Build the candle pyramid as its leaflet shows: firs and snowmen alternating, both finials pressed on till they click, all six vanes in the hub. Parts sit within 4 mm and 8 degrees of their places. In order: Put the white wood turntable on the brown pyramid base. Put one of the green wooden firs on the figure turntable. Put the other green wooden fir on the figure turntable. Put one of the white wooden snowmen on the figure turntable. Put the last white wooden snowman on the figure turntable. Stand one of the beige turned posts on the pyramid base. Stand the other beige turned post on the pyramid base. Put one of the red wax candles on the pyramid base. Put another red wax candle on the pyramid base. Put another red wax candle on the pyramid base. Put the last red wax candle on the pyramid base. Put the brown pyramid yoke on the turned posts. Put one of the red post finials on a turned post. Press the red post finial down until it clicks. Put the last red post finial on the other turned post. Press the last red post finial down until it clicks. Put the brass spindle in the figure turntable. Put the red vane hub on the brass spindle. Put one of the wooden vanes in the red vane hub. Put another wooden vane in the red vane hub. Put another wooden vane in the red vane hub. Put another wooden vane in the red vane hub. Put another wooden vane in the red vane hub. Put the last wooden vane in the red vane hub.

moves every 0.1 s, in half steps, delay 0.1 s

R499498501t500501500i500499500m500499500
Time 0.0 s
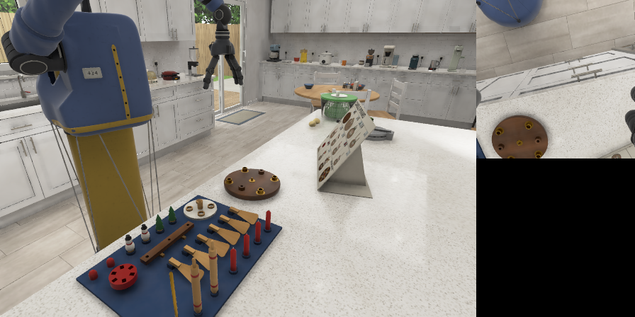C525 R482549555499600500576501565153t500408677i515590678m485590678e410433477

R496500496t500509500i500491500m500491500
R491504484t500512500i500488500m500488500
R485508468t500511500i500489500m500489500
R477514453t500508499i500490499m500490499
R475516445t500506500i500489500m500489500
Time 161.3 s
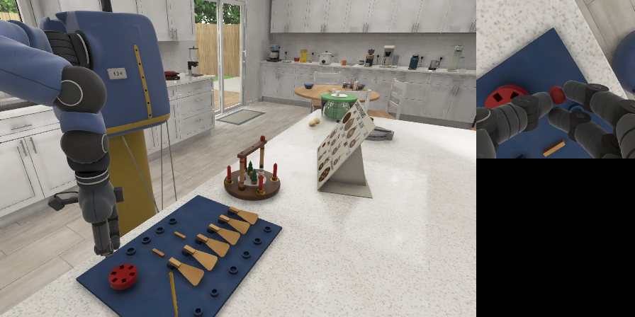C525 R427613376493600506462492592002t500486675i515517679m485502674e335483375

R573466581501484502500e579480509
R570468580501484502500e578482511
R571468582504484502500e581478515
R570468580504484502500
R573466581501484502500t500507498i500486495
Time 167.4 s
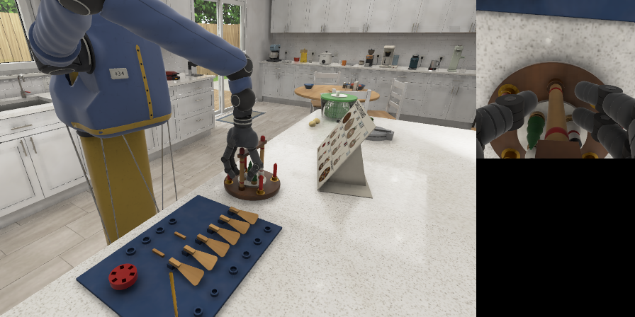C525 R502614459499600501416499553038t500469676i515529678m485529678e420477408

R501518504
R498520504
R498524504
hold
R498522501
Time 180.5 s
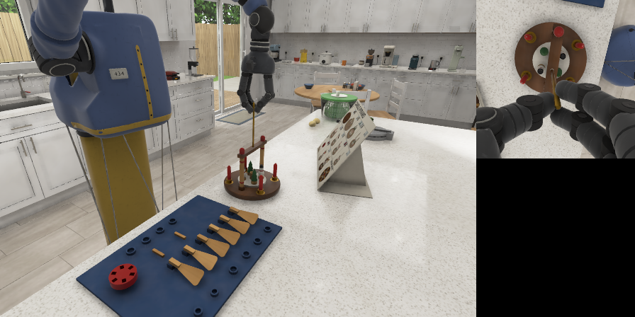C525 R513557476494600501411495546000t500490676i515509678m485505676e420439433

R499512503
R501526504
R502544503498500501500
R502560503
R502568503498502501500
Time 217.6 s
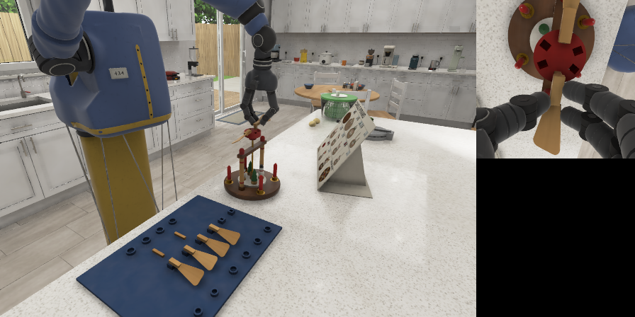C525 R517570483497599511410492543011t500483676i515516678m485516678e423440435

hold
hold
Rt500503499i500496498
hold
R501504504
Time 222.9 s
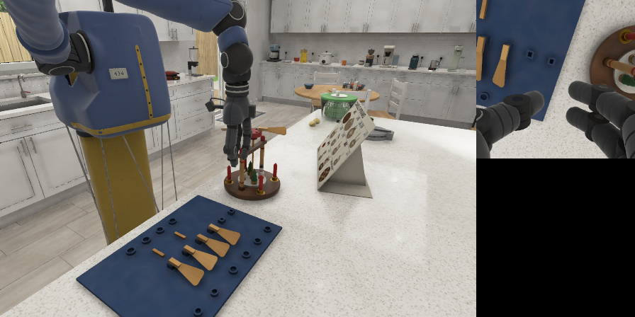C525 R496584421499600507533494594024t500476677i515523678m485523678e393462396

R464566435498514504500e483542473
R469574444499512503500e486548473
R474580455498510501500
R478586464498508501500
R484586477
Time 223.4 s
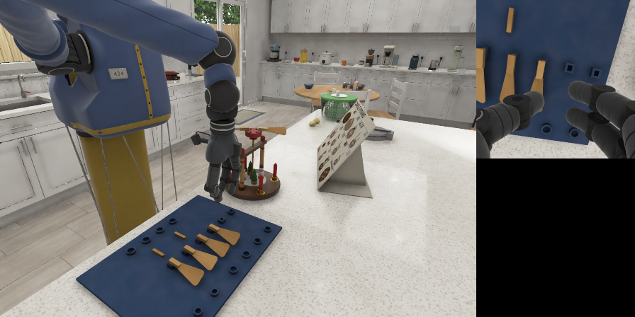C525 R487604406497600507543495590024t500476677i515523678m485523678e389474390

R491582487e511554488
R497560495e513540494
R500538500497502499500e513528498
R499516503
hold
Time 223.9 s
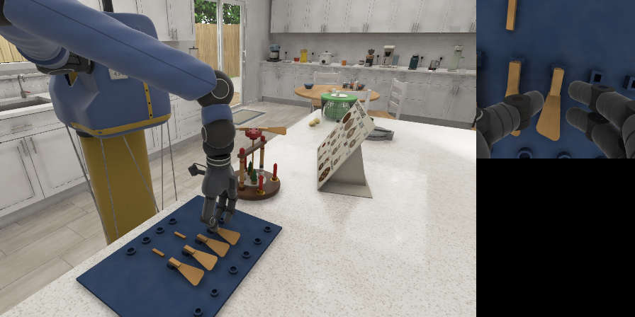C525 R486620402496600507545496589024t500476677i515523678m485523678e392482388

hold
hold
hold
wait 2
R501496504
hold
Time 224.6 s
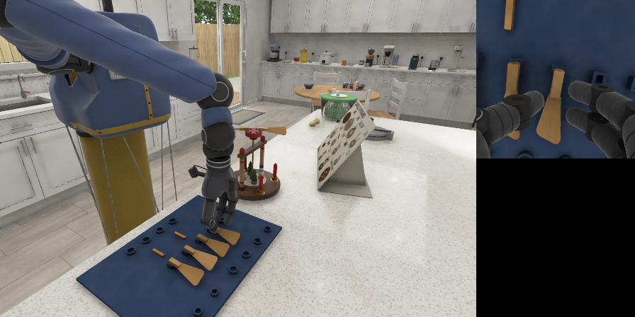C525 R486620402496600506545496589024t500476677i515523678m485523678e392482388

hold
hold
R499504503
R498512504t500503500i500497500m500497500
R498516504500498500500t500504499m500498500
R499514503t500502500m500497500
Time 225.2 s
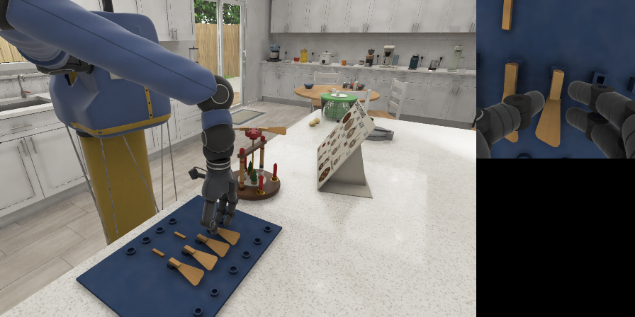C525 R485623402496600506545496589020t500478677i515521678m485521678e392484388

R499508503t500503499i500498499
Rt500500501i500499500
Rt500499500
Rt500499500
R499498503t500505500i500496500m500496500
R501502504t500505500i500495500m500495500
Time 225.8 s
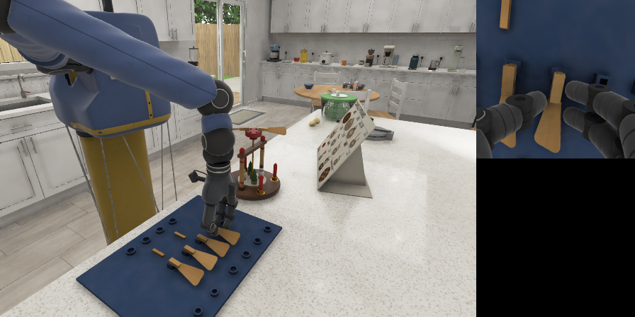C525 R485624402496600506544496590017t500480677i515519678m485519678e392485388

R499504506t500505500i500495500
Rt500501500i500499500m500499500
R499500503t500504498i500499499m500499499
Rt500506497i500497498m500497498
Rt500506498
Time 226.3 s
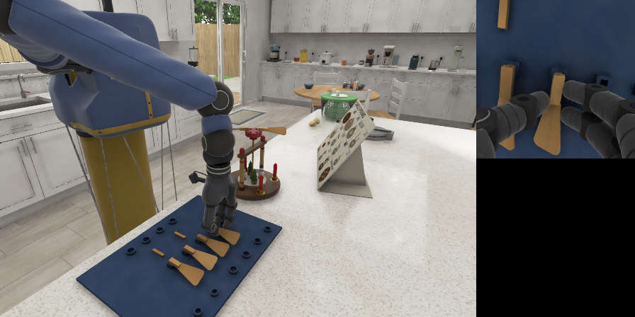C525 R485625403496600506544496589011t500483676i515516678m485517678e392485388

Ri500496499m500496499
hold
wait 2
R498494504498500497500
R498492504497500495500
R498486504497500495500
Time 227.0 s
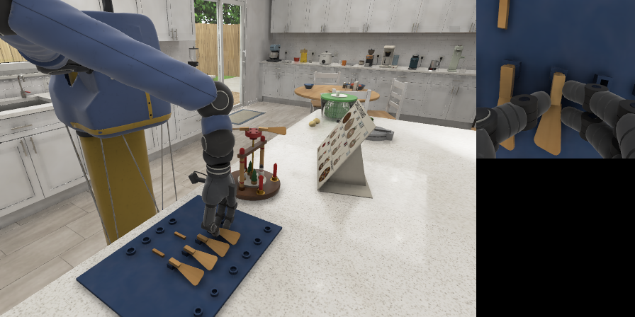C525 R485625403498600505544496589011t500483677i515516678m485516678e391485387

R499482506
R501478504
R501478504
R499482503
hold
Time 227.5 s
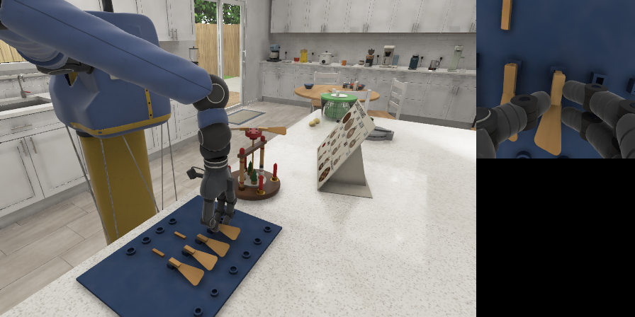C525 R485621403499600504544496590011t500483677i515516678m485516678e389483387

hold
hold
R501486504500502500500
R501472509500504500500e499488503
R506454520500512500500e495480503
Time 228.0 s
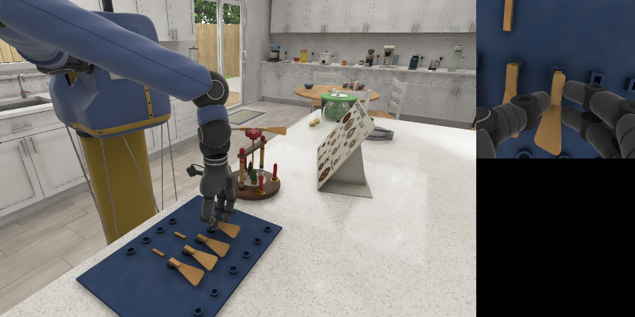C525 R485618403499600505546496589011t500483677i515516678m485516678e388481387

R511444534500522500500e499480506
R515444546500530500500e503480508
R516448552500534500500
R518452554500538500500
R519454555500538500500
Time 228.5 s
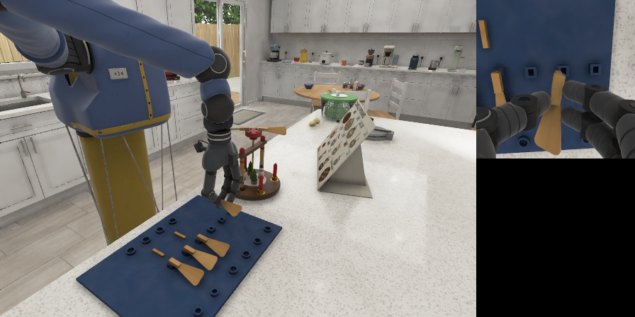C525 R489605414501600504567496574011t500483677i515516678m485516678e389476389

R516456555500538500500
R519456555500538500500
R518454554500538500500
R519454555500536500500e519486514
R516454555500536500500e520484515
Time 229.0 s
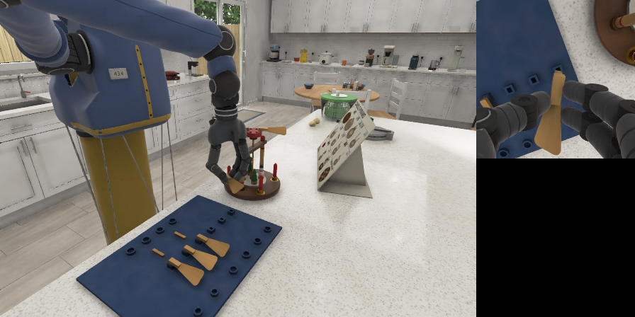C525 R493595426503600503587496550011t500483677i515516678m485516678e392474391

R517454556500538500500e521486517
R516456555500538500500e520490515
R519456555500536500500e524484520
R519456555500536500500e527460532
R519454555500538500500e528454537
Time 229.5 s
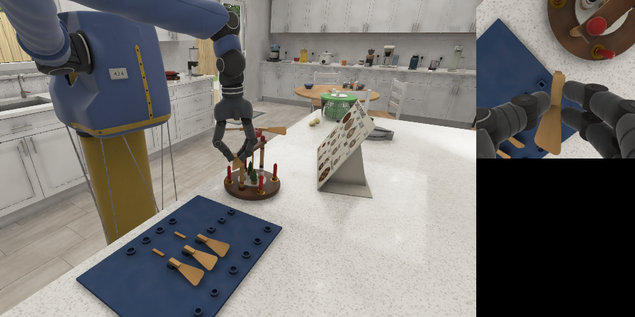C525 R498583440504600501599496515011t500483677i515516678m485516678e399466398

R519452555500538500500e526466531
R516454555500538500500e525478526
R516456555500536500500e526462538
R518456554500536500500e525456543
R519456555500538500500e527468539
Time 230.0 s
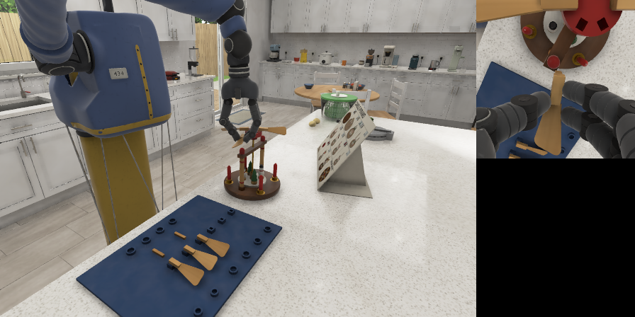C525 R503571454504600499598496481011t500483677i515516678m485516678e405454408

R517458556500538500500e528484529
R515472550500534500500
R514490541500528500500
R508510526501518502500
R505518514
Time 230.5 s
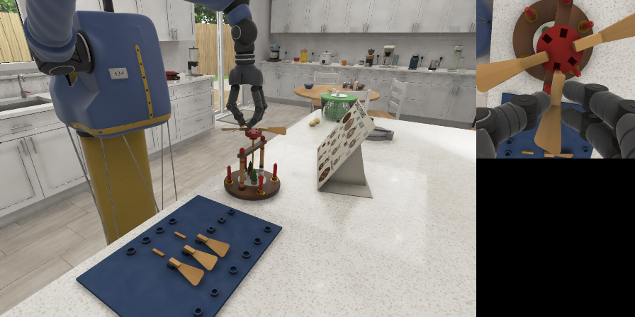C525 R506566464503600498590496456011t500483677i515516678m485516678e411452413

R501514504
R498504504499500498500
hold
R499496506
hold
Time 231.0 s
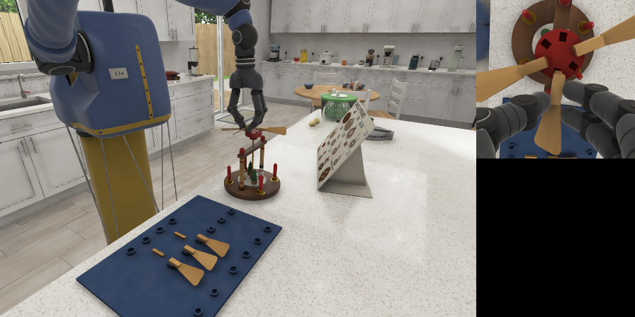C525 R506569465503600498589496454011t500483677i515516678m485516678e413454413

R503502505
R503508505499500503500
R501510504
R501508504
hold
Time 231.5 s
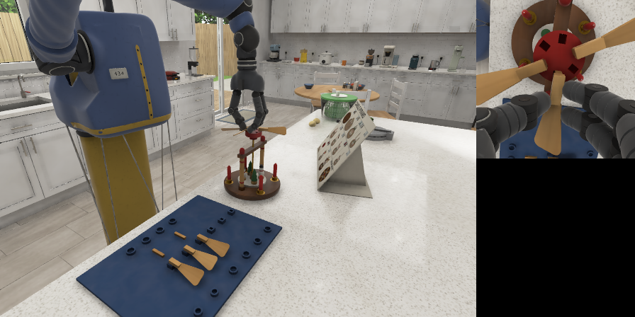C525 R507571465502600498589497454011t500483677i515516678m485516678e414455414

hold
hold
hold
R499498503
hold
R499502503
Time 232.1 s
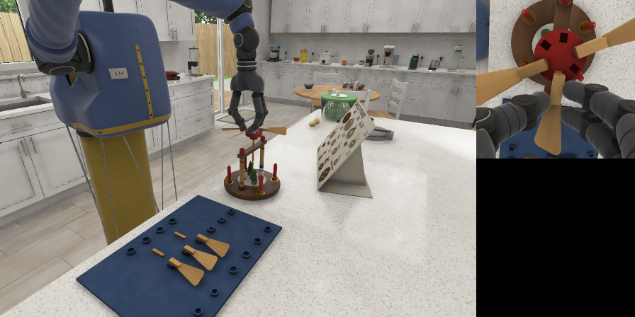C525 R507571465502600498589497454011t500483677i515516678m485516678e414456414

R501504504t500503499i500497499m500497499
R501506504t500501500i500499500m500499500
R502504503499500503500t500499500i500501500m500501500
Rt500498500i500502500m500502500
Rt500497500i500504500m500504500
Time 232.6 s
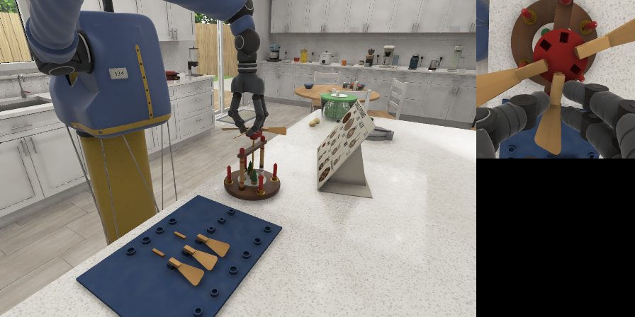C525 R507572465501600498589498454013t500482677i515517678m485518678e415457414

Rm500503500
Rt500498500i500502500m500501500
hold
R499500503
hold
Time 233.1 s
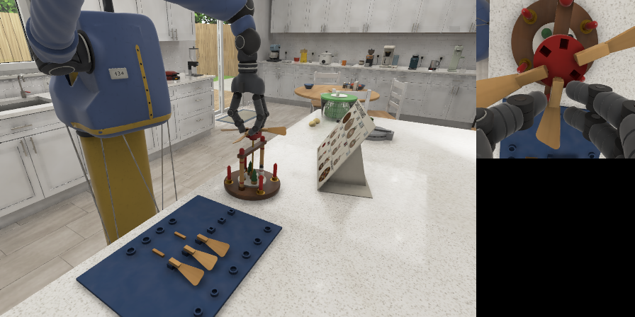C525 R507572465501600498589498454018t500479677i515520678m485520678e415457414

R498502504
hold
hold
hold
R501496504
R501486504e497492502
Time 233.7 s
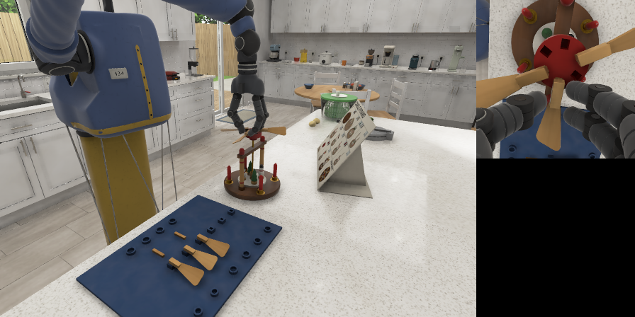C525 R507573465501600498589498454018t500479677i515520678m485520678e415457414

R499476503500498500500e492486503
R497462495500494500500e486480500
R493458486500490500500t500497500i500503500m500503500e478482493
R486466469502480499500e468482486
R480484453502470499500
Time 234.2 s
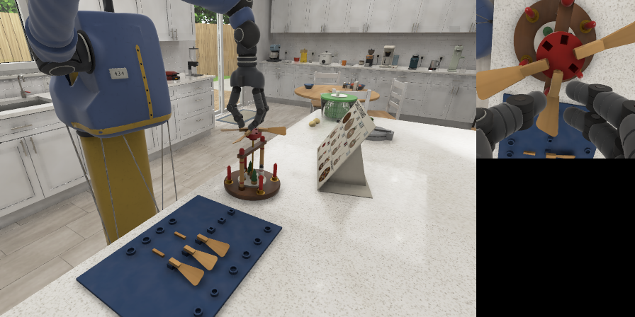C525 R506566463501600498591498459021t500478677i515521678m485521678e410451413

R477498443502464499500
R477506443500462500500
R476508441500462500500
R477510443500462500500e460502474
R476510444502464499500e460502474
